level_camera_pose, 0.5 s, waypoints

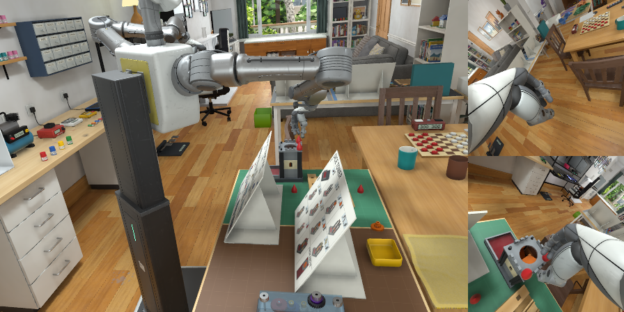R 244 544 1419, 1 100 -3, -32 3 95, 33, tips 15 26 134, 25 75 135, 7 75 135, -11 43 71. L -201 280 1840, 0 100 0, -82 0 -57, 12, tips 16 -37 134, 26 -65 136, 7 -65 135, -11 -44 71. Base. Camera 769, -3 40 91, 100 8 0
R561636605501600497468503595033t500500500i500500500m500500500r500500500 L450570710500600500418500443012t500500500i500500500m500500500r500500500 B500500500

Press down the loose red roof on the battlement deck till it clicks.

R560640599499600500441500581033
